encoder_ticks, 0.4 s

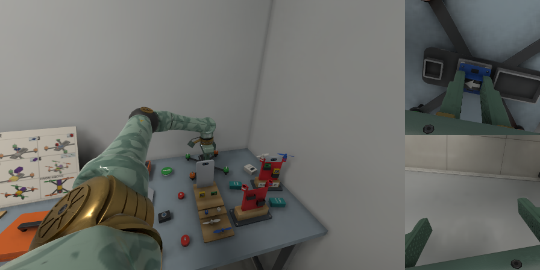R joints 149 81 -133 125 -118 107 -173, 398 -380 137, 0 0 -100, 0 100 0, 110. L joints -49 106 41 76 128 -84 3, 474 581 45, 0 0 -100, 29 96 0, 21. Torso joints 234. Base. Head 60 26. Camera 158 79 499, 45 78 -44, 86 -50 0
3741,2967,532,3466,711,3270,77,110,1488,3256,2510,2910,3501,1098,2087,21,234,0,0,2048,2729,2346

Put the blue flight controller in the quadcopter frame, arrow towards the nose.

3741,2967,532,3466,711,3270,77,110,1486,3256,2508,2915,3498,1103,2091,0,234,0,0,2048,2728,2347
